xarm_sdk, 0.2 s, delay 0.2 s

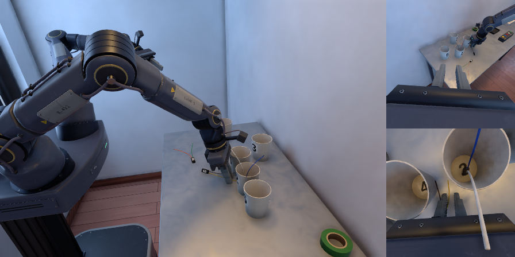R 611 -146 15, 26 -10 -96, -37 -93 0, 14. L 405 307 296, 66 -59 -47, -67 -75 1, 22. Camera 484 -724 511, 4 89 -46, 99 -10 -9
right.set_servo_cartesian([610.9, -145.9, 15.0, 180.0, -16.0, -21.4])
right.set_gripper_position(108)
left.set_servo_cartesian([405.1, 307.1, 295.9, 179.2, -61.8, -41.0])
left.set_gripper_position(169)

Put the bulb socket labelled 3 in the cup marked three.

right.set_servo_cartesian([610.1, -146.0, 11.0, 180.0, -16.0, -21.4])
left.set_servo_cartesian([405.1, 307.2, 295.9, 179.2, -61.8, -41.0])
